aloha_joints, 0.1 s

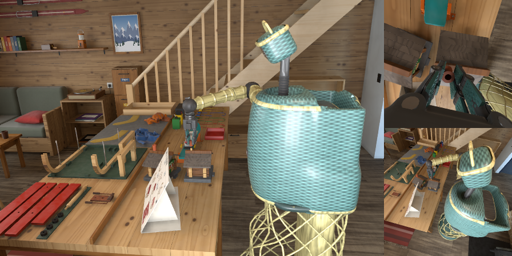R joints 137 87 40 127 89 87 -41, 518 -470 236, 0 -1 -100, -99 17 0, 22. Torso joints 711. Base. Camera 297 1369 951, 11 -94 -32, -99 -10 -4
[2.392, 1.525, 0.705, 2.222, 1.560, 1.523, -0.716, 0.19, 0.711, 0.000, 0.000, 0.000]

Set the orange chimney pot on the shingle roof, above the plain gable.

[2.385, 1.516, 0.700, 2.224, 1.558, 1.509, -0.708, 0.11, 0.711, 0.000, 0.000, 0.000]
